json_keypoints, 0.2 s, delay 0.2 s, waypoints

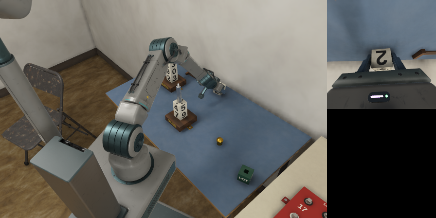R 773 -96 20, 60 -16 -78, 26 96 0, 58. Base. Camera -317 -431 985, 60 40 -69, 47 -88 -10
{"arm": {"points": [701.2, -76.5, 114.3, 763.2, -133.3, 20.4, 783.6, -58.5, 20.6]}, "base": [0.0, 0.0, 0.000]}

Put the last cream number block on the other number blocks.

{"arm": {"points": [701.3, -77.6, 114.5, 766.1, -125.4, 20.7, 781.7, -68.1, 21.1]}, "base": [-0.1, 0.0, 0.000]}
